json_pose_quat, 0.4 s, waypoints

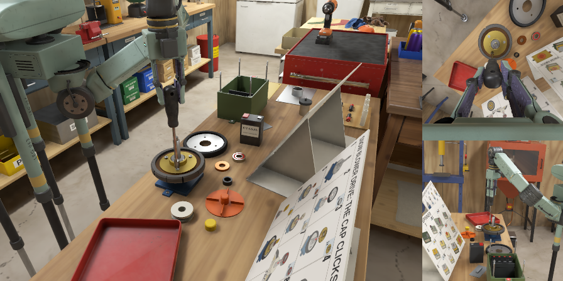R 612 -167 287, 1 -1 -100, 83 56 0, 31. Base. Camera 856 -794 570, -20 83 -53, 98 22 -2
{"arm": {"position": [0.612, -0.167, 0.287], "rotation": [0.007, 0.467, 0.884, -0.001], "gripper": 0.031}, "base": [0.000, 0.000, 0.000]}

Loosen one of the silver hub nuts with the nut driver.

{"arm": {"position": [0.612, -0.167, 0.279], "rotation": [0.007, 0.515, 0.857, -0.001], "gripper": 0.022}}
